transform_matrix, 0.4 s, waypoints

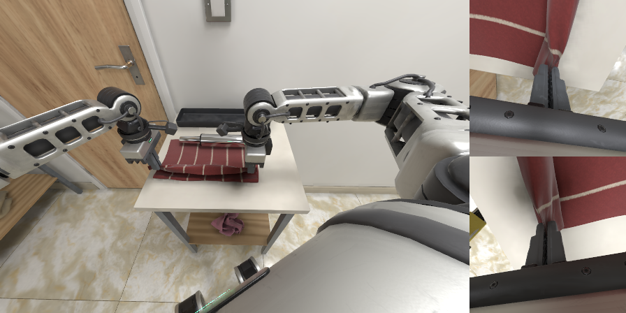R 348 -220 58, 1 0 -100, 87 -50 1, 2. L 498 37 58, 1 0 -100, -86 50 -1, 3. Base. Head -28 48. Camera 109 -37 441, 59 -31 -74, -47 -88 0
right matrix: 0.496 0.868 0.006 0.348 0.868 -0.496 -0.001 -0.220 0.002 0.005 -1.000 0.058; gripper: 0.002
left matrix: -0.504 -0.864 0.011 0.498 -0.864 0.504 0.000 0.037 -0.005 -0.010 -1.000 0.058; gripper: 0.003
base: 0.000 0.000 0.000
head: -0.487 0.839

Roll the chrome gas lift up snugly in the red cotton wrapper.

right matrix: 0.496 0.868 -0.030 0.290 0.869 -0.495 0.019 -0.187 0.002 -0.035 -0.999 0.058; gripper: 0.000
left matrix: -0.504 -0.863 -0.026 0.439 -0.864 0.504 0.019 0.070 -0.004 0.032 -0.999 0.058; gripper: 0.000
